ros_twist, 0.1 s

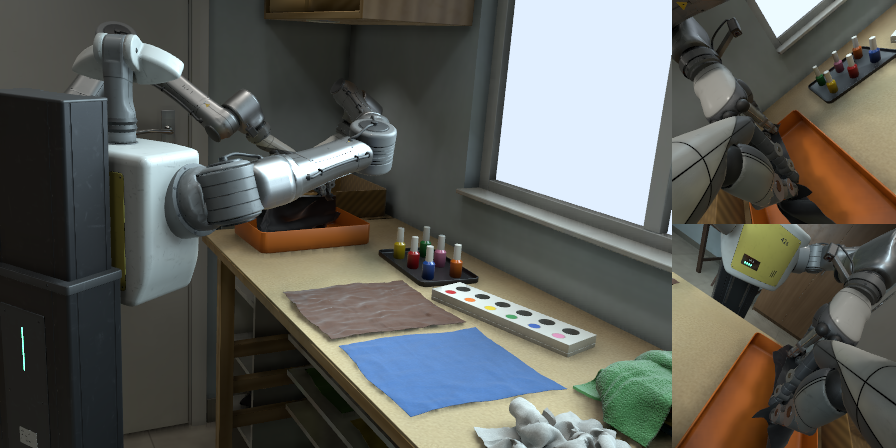R 664 -92 134, 0 0 -100, -77 64 0, 0, tips 17 40 135, 25 54 136, 7 54 137, -12 52 131. L 579 -23 133, -1 0 -100, -77 64 1, 0, tips 17 -42 135, 26 -55 136, 6 -54 137, -11 -51 132. Base. Camera -911 -1016 517, 84 47 -25, 50 -86 5

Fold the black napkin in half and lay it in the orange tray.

right_twist: {linear: {x: -0.017, y: 0.019, z: 0.102}, angular: {x: 0.00, y: 0.00, z: -0.20}}
right_gripper: {position: 0.000}
right_thumb: {thumb_x: 0.000, thumb_y: 0.000, thumb_z: 0.000}
right_index: {index_x: 0.000, index_y: 0.000, index_z: 0.000}
right_middle: {middle_x: 0.000, middle_y: 0.000, middle_z: 0.000}
right_ring: {ring_x: 0.000, ring_y: 0.000, ring_z: 0.000}
left_twist: {linear: {x: 0.003, y: 0.033, z: 0.104}, angular: {x: -0.01, y: -0.01, z: -0.28}}
left_gripper: {position: 0.000}
left_thumb: {thumb_x: 0.000, thumb_y: 0.000, thumb_z: 0.000}
left_index: {index_x: 0.000, index_y: 0.000, index_z: 0.000}
left_middle: {middle_x: 0.000, middle_y: 0.000, middle_z: 0.000}
left_ring: {ring_x: 0.000, ring_y: 0.000, ring_z: 0.000}
cmd_vel: {linear: {x: 0.000, y: 0.000}, angular: {z: 0.00}}
